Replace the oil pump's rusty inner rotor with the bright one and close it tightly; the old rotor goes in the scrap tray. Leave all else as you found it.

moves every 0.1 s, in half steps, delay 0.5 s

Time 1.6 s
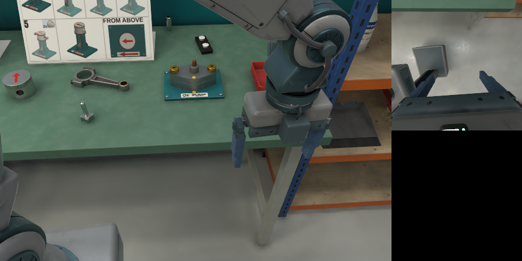C547 R532604329500600500599500515110e457505311

hold
B502500496
B507500486
B514500470
B521499454
R502500499 B527499441
B531498432
B535498426
B537497422
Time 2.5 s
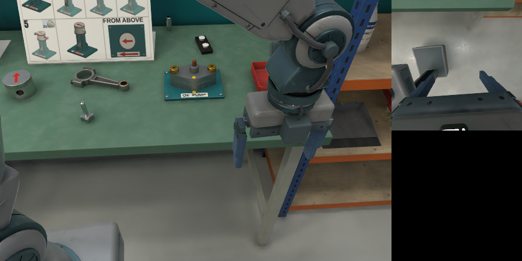C547 R534604328500600500599500512110e458504312

B538497421
B536497423
B533498430
B529498439
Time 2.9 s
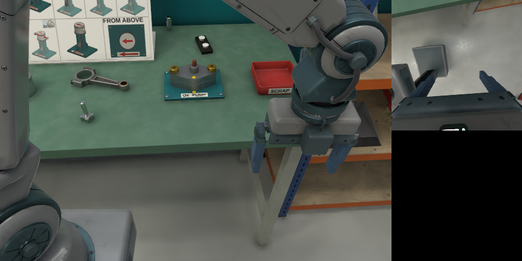C547 R542604322500600500600500494110e464505320

B524498450
B518499462
B511499478
R498500501
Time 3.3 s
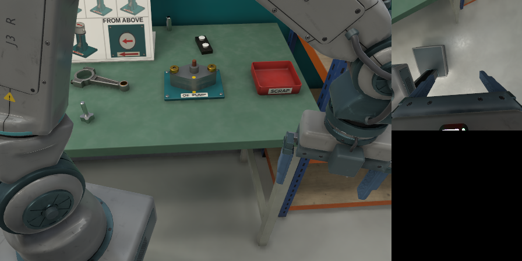C547 R550604313500600500596500472110e473505329

hold
hold
hold
R501500502
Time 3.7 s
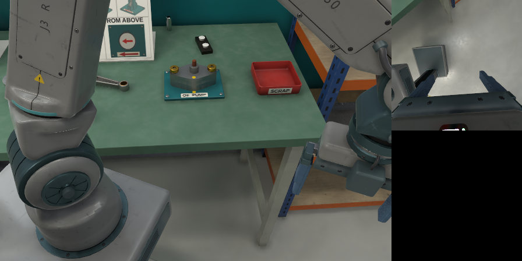C547 R553604308500600500592500461110e479505332

hold
hold
R494502519500514500500
R487506541500528500492
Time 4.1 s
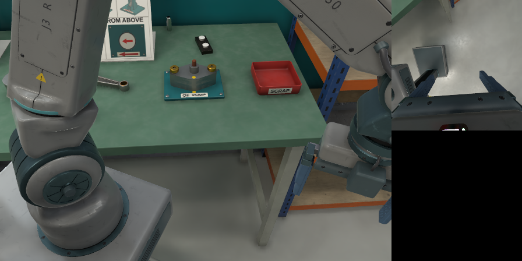C547 R553604308500600500592500461110e479505332

R478510568500546500500
R474512586500560500488
R470514600500570500500
R466516606500574500495
R467516608500576500500
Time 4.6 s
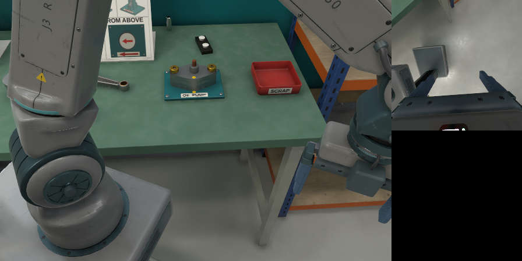C547 R552605311500600500590500456110e478504333

R467516608500576500494
R467518608502576499500
R467518608502576499494
R465516608502576499500
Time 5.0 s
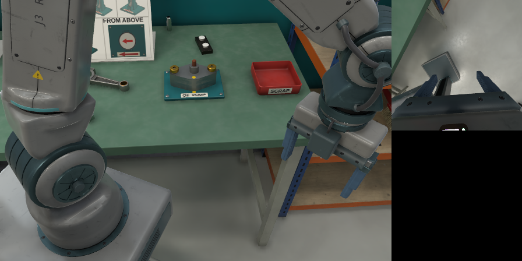C547 R547607328500600500563500422091e471503336

R467516610502576499494
R467516608502576499500
R467516608502576499494
R467516608502574499500e476522568
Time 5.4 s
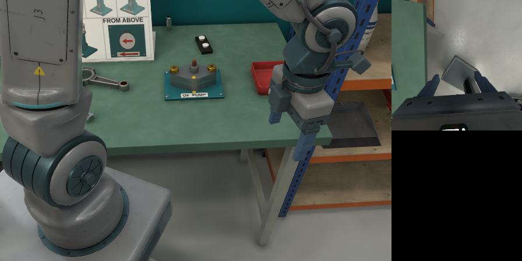C547 R540611351500600500514500401079e467503342

R466516606503576501495
R467516608503576501500
R468516605500576500494
R467518608500574500500
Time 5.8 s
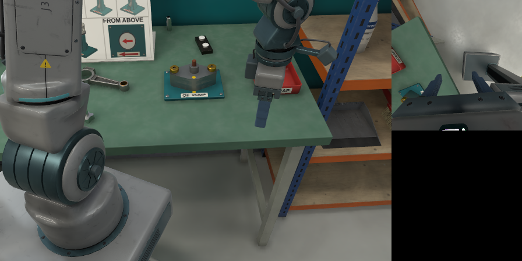C547 R533614373500600500462500408067e464505353

R467518608502574499494
R466518606502576499500
R468518605502576499497
R468522607502570499500
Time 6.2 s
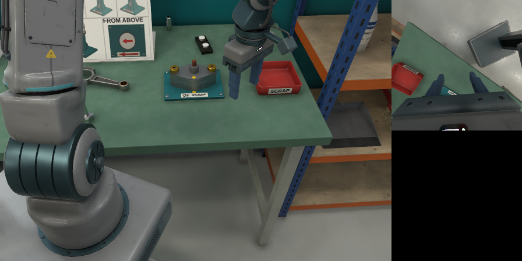C547 R527617395500600500420500440056e458512368

R470528604502564499500
R471532597502556499500
R472534589502546499500
R478528569500534500500
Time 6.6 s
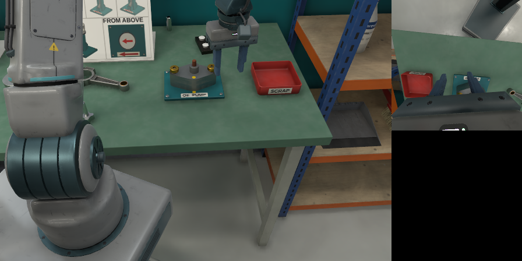C547 R521620414500600500402500482050e452519379

R485522548501522502503
R494512524503512501500
R498504507502504499496
hold
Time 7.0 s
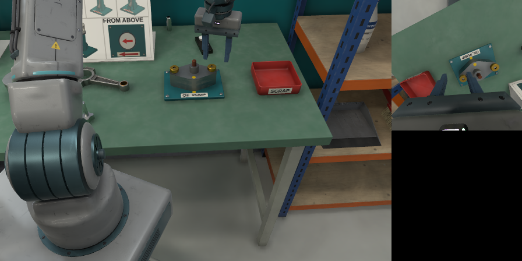C547 R514626435500600500404500528047e446531393

hold
hold
hold
R508514493500506500496
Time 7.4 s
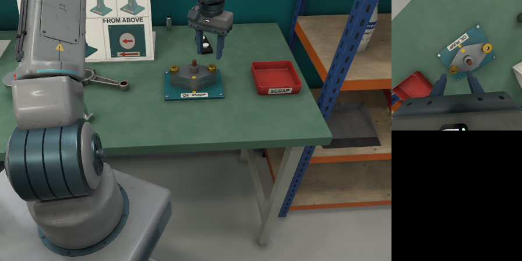C547 R511631446500600500411500545050e444539399

R517530488500510500492
R515542488500508500500
R506544494
R499540498
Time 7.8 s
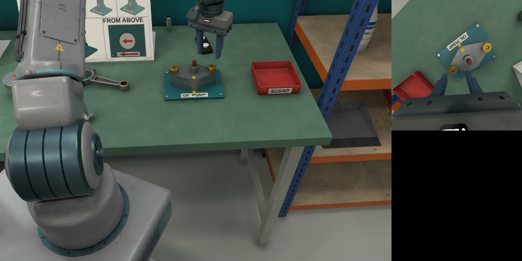C547 R511630446500600500411500545046e444538399

R500532500500500500500
R500518500
hold
R500500500
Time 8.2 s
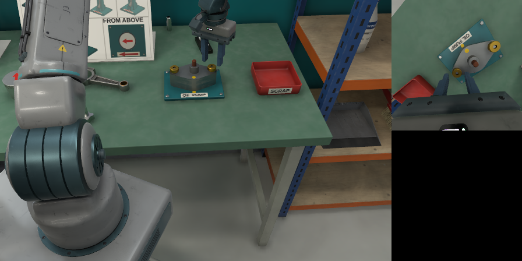C547 R513637444500600500413500549038e446541400

R500500500500500500462
hold
hold
hold
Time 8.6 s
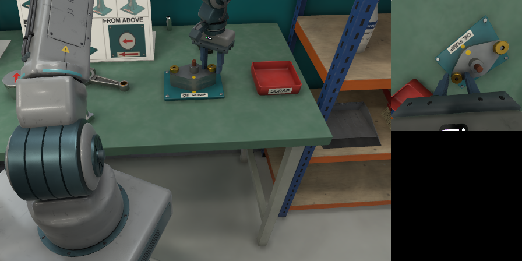C547 R513642444500600500413500549038e447543402

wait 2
R500498500500456500500
R500498500500410500500e517482489
R500498500500386500500
R498498501500386500500
R498498501498386501500
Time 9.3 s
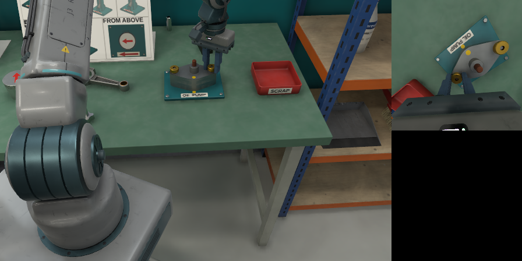C547 R513642444500600500413500549025e447543402

R498498501498386501500
R498500501500386500500
R498500501501386502500
R498500501499386503500
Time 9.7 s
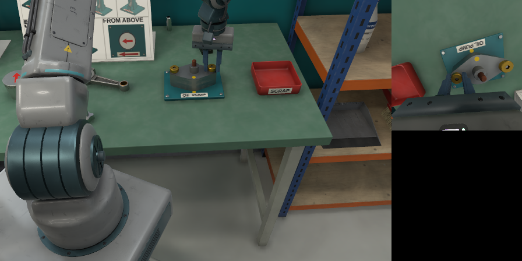C547 R513642444500600500400500492025e451539399

R498500501498386501500
R496500501498386501500
R496500501498386501500
R496500501499386503500e530490483
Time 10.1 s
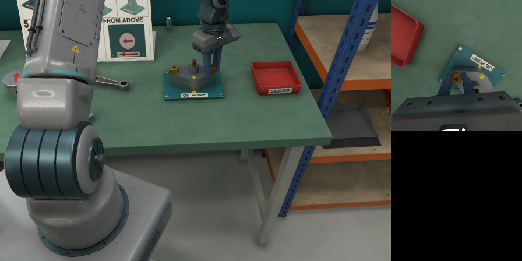C547 R513642444501600500437500422025e458535395

R496500499499386503500
R496500499498386501500
R496500499498386501500
R496500499498386501500
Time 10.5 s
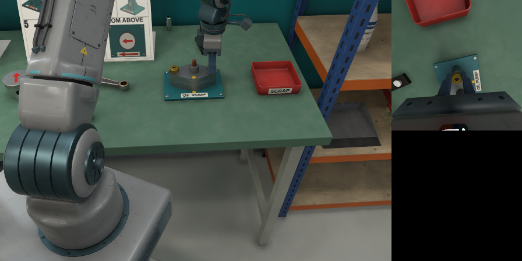C547 R514642444501600500512500401025e465532391

R496500499498386501500
R496500499498386501500
R496500499500386500500
R496500499500386500500
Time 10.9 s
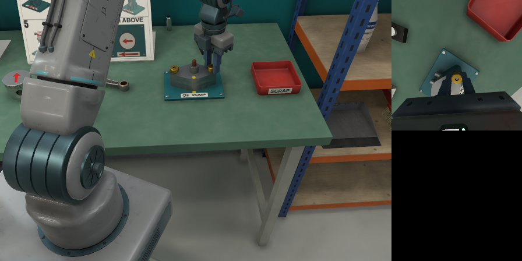C547 R514642444500600500580500440025e472530388

R496500499500386500500
R498498501500386500500
R498498501500386500500e529502485
R498498501500388500500
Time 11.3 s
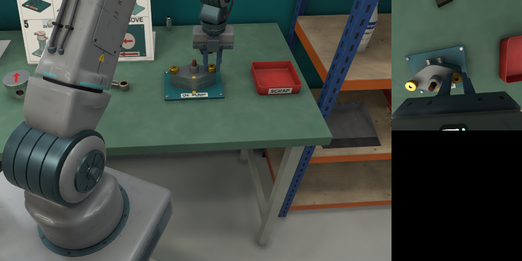C547 R514642444500600500600500507025e477529385

R498498501500388500500
R498498501500386500500
R498498501500386500500
R498498501500386500500
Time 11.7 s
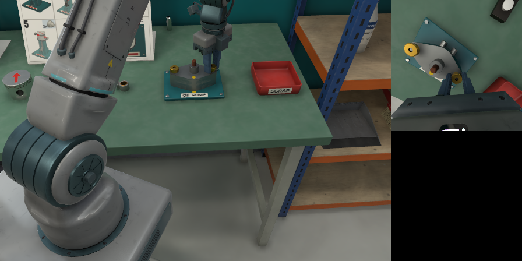C547 R513642444500600500556500583025e486529381

R498498501500386500500
R496498501500386500500
R496498501500394500500
R496498501500430500500
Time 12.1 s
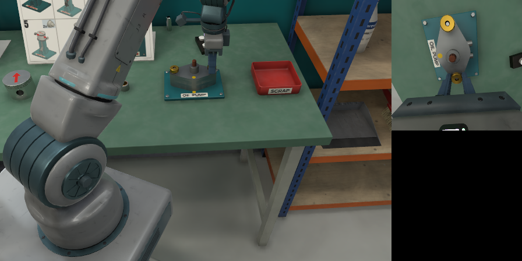C547 R514642444501600500479500598025e493531377

hold
hold
hold
R497498503500500500514
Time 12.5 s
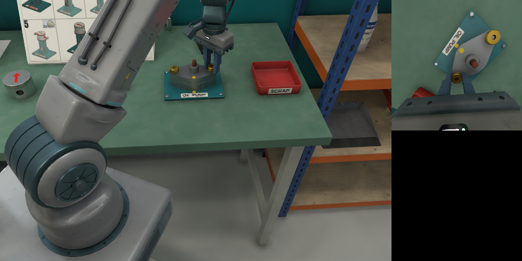C547 R514642444501600500415500553025e500533374

R497498503500500500513
hold
R499502498
R501502497498526501500
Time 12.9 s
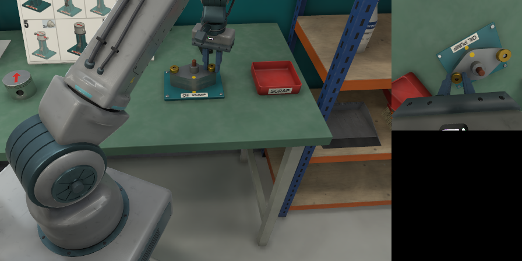C547 R514642444501600500406500534025e501533373

R501502497498568501500
R502500499500600500500
R500498500500612500500
R500498500500614500500
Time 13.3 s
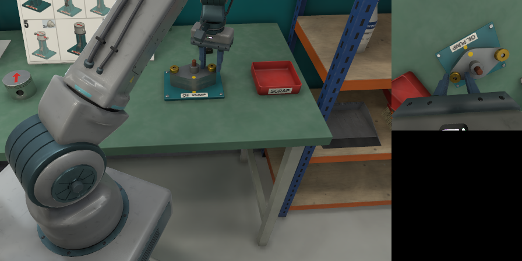C547 R513642445501600500406500534038e501533373

R500500500500614500500
R502500499500614500500
R500500500500614500500
R500500500500614500500
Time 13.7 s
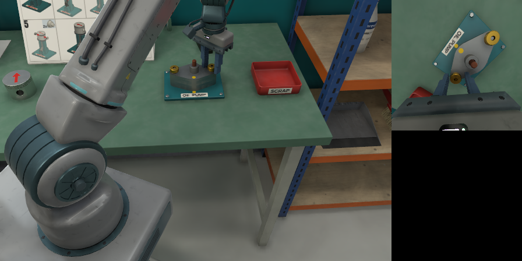C547 R513642444500600500441500581038e496532376

R500500500500614500500
R501500497500614500500
R500500500498614501500
R498500501498614501500
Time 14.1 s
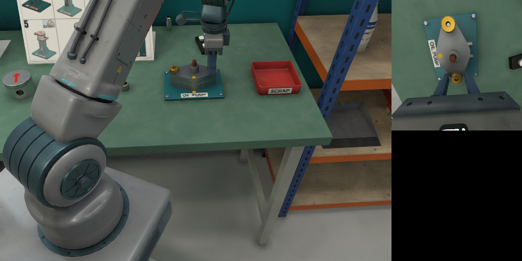C547 R513642444500600500518500598038e489530379

R498500501500612500500
R500500500500612500500
R502498499500614500500
R502500499500614500500
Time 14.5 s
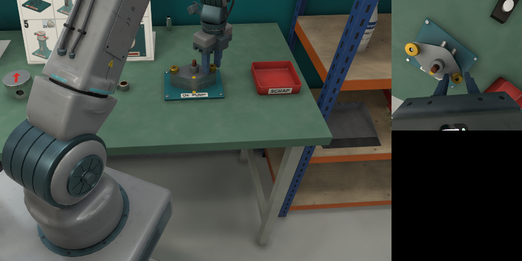C547 R513642444500600500578500563038e484529381

R500500500500614500500
R499500498500614500500
R500500500500614500500
R500500500500612500500
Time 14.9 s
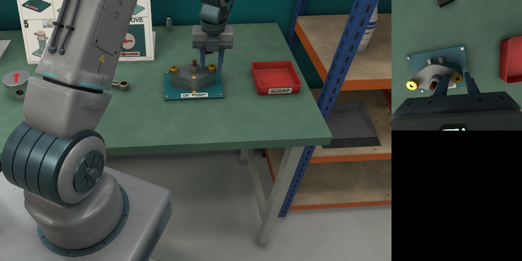C547 R513642444500600500597500478038e476529386

R500500500500612500500
R502500499500614500500
R501500497500614500500
R502500499500614500500
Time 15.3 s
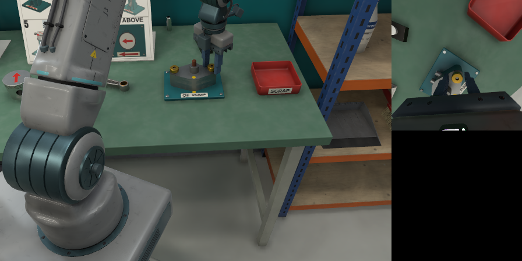C547 R513642444500600500551500414038e469530389

R500500500500614500500
R500500500500614500500e461522522
R500500500500614500500
R500500500500614500500
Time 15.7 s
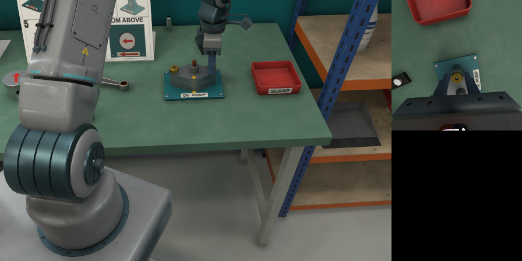C547 R513642444500600500473500404038e462533393

R502500499499612498500
R500500500499612498500
R500500500502614499500
R500500500502590499500
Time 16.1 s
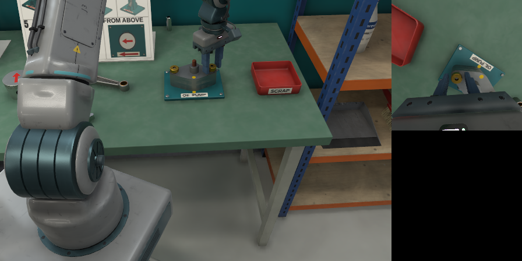C547 R513642444500600500412500453038e455537397

R502500499500546500500
hold
R500500500500502500500
R499500498500500500462
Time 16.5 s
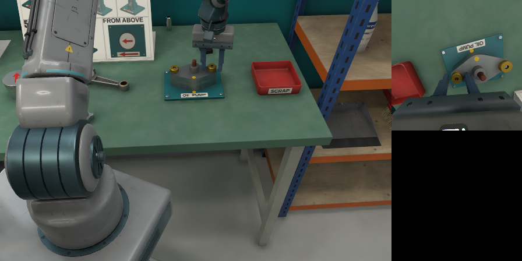C547 R513642444500600500405500531038e449541401

hold
R500500500
hold
R500500500500476500500
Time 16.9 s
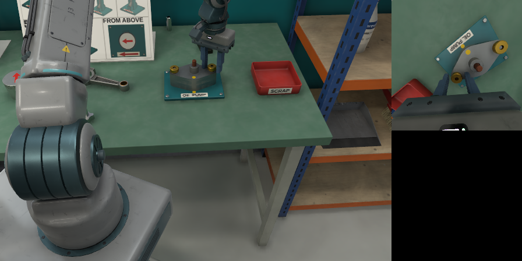C547 R513642444500600500413500550038e447543402

R500500500500432500500
R500500500500400500500
R500500500500388500500
R500500500500386500500e526480484
R500500500500386500500
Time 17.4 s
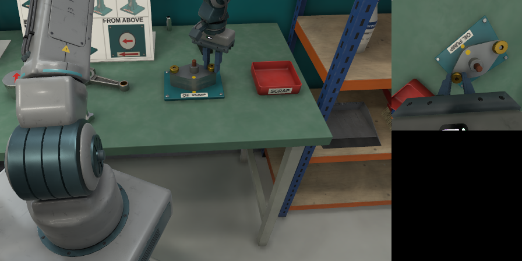C547 R513642444500600500413500549024e448542401

R500500500500386500500
R500500500498386501500
R500500500498386501500
R500500500500386500500
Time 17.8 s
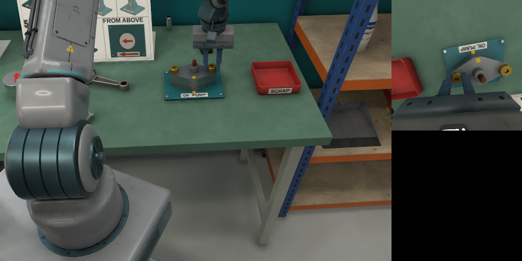C547 R513642444500600500402500482024e453538398

R498500501500386500500
R498500501498386501500
R497500499498386501500
R499500498498386501500
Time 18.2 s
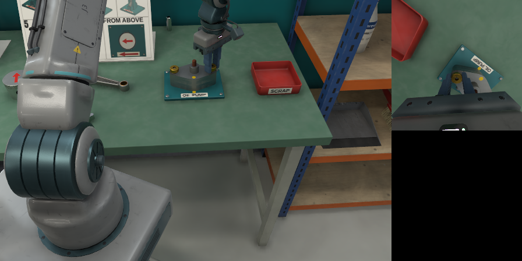C547 R513642444500600500437500422024e458535395

R499500498498386501500
R499500498498386501500
R499500498498386501500
R499500498498388501500
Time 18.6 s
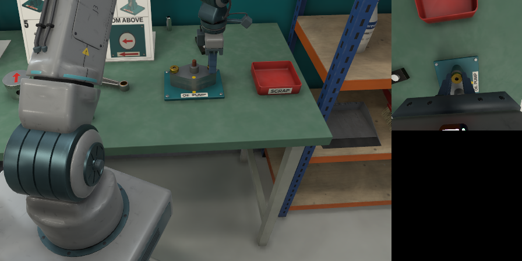C547 R513641444500600500512500401024e465531391

R499500498498388501500
R499500498500386500500e529500485
R499500498500386500500
R499500498500386500500
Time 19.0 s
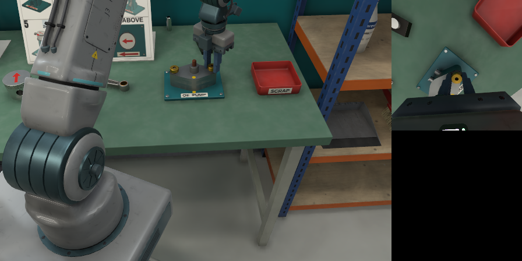C547 R514641444500600500586500449024e474529386

R499500498500386500500
R499500498500386500500
R499500498500388500500
R499500498500388500500
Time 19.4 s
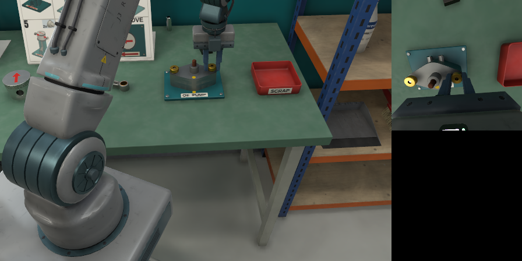C547 R514641444500600500599500517024e479529384

R499500498500386500500
R499500498500386500500
R499500498500386500500
R499500498500386500500
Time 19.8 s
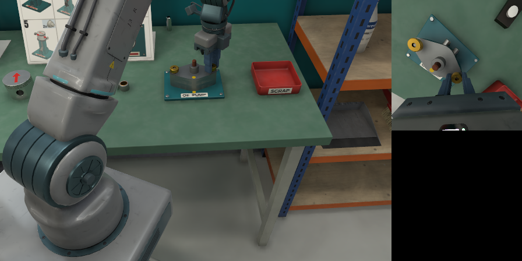C547 R514641444500600500556500583024e486529380

R500500500500386500500
R500500500500386500500
R500500500500410500500e522508490
R500500500500454500500
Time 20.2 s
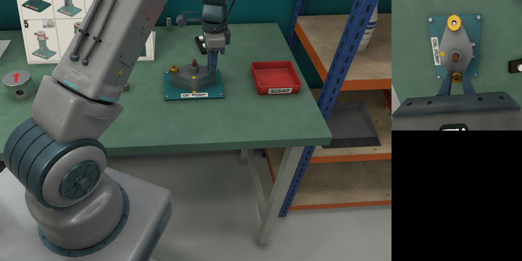C547 R514641444500600500470500595024e495531376

hold
hold
R500500500500500500514
hold
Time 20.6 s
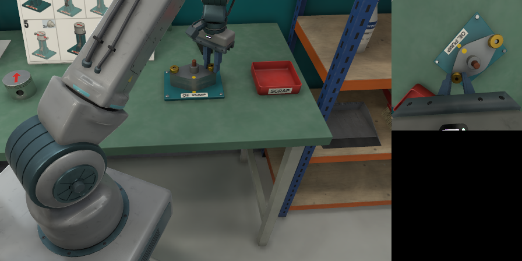C547 R514641444500600500411500545024e502534373

hold
hold
R500500500500508500500
R500500500500544500500
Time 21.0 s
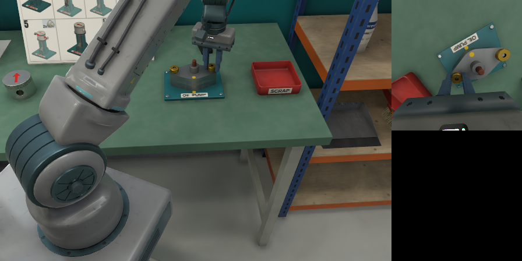C547 R514641444500600500406500534024e502534373

R500500500500586500500
R498498501500610500500
R500498500500614500500
R500500500500614500500
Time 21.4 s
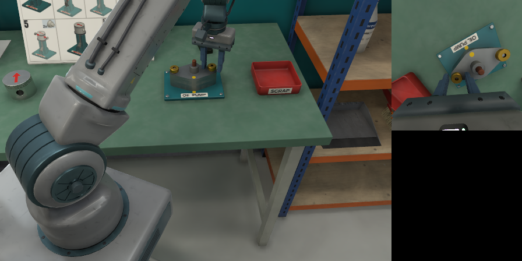C547 R514641444500600500406500534038e502534373

R500500500500614500500
R500500500500614500500
R501500497498614501500
R501500497498612501500
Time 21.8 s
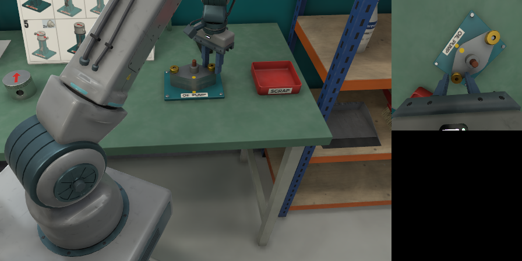C547 R514641444500600500442500581038e496531376

R500500500499612498500
R500500500499614498500
R500500500500614500500
R500498500500614500500
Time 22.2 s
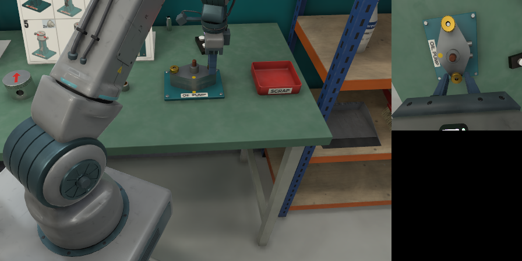C547 R514641444500600500519500598038e489530379

R500500500500614500500
R500500500500614500500
R502500499500612500500
R500500500500612500500
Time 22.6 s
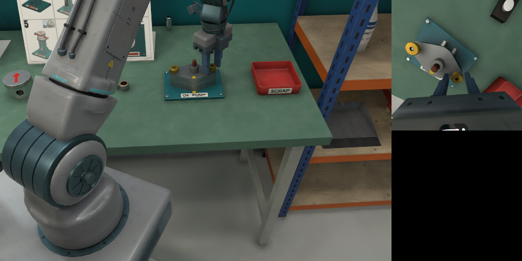C547 R514641444500600500584500555038e482529382

R498500501500614500500
R500500500500614500500
R500500500500614500500e461510521
R500500500500614500500
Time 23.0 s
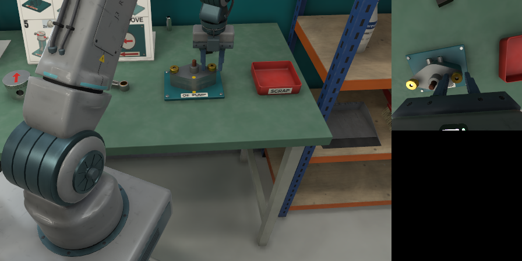C547 R514641444500600500597500477038e475529386

R500500500500614500500
R500500500500612500500
R500500500500612500500
R500500500500614500500
